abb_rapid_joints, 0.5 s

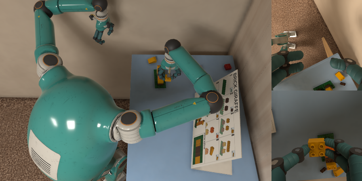R joints 109 66 -71 111 97 -91 -53, 478 -159 142, 0 -1 -100, -54 84 -1, 25, tips 0 -21 144, 12 21 146, -12 21 146. L joints 102 80 -53 117 -76 101 67, 442 237 201, -1 0 -100, 100 6 -1, 45, tips 0 32 129, 12 -30 130, -12 -30 130. Torso joints 387. Base. Camera -198 -505 1253, 39 33 -86, 62 -78 -2
T_ROB_R: MoveAbsJ [109.4,66.4,-70.5,110.8,97.2,-91.2,-53.1], vmax, fine, tool0;
T_ROB_R: g_MoveTo 25.1;
T_ROB_R: Set_thumb [0.0,-21.0,144.2];
T_ROB_R: Set_index [11.5,21.3,146.0];
T_ROB_R: Set_middle [-11.5,21.2,146.0];
T_ROB_L: MoveAbsJ [101.6,80.1,-53.4,117.2,-76.0,101.2,66.7], vmax, fine, tool0;
T_ROB_L: g_MoveTo 44.8;
T_ROB_L: Set_thumb [0.0,31.6,129.3];
T_ROB_L: Set_index [11.5,-30.3,130.4];
T_ROB_L: Set_middle [-11.5,-30.3,130.3];
Set_torso [387.0];
Set_base [0.0,0.0,0.0];

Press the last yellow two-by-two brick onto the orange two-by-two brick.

T_ROB_R: MoveAbsJ [109.4,66.5,-70.5,111.0,97.2,-91.1,-53.1], vmax, fine, tool0;
T_ROB_R: g_MoveTo 10.3;
T_ROB_R: Set_thumb [0.0,7.4,130.2];
T_ROB_R: Set_index [11.5,-2.7,137.0];
T_ROB_R: Set_middle [-11.5,-2.7,137.0];
T_ROB_L: MoveAbsJ [101.7,80.1,-53.4,117.2,-76.0,101.3,66.8], vmax, fine, tool0;
T_ROB_L: g_MoveTo 44.9;
T_ROB_L: Set_thumb [0.0,32.4,129.4];
T_ROB_L: Set_index [11.5,-30.8,130.2];
T_ROB_L: Set_middle [-11.5,-30.4,130.1];
Set_base [13.4,0.4,7.0];
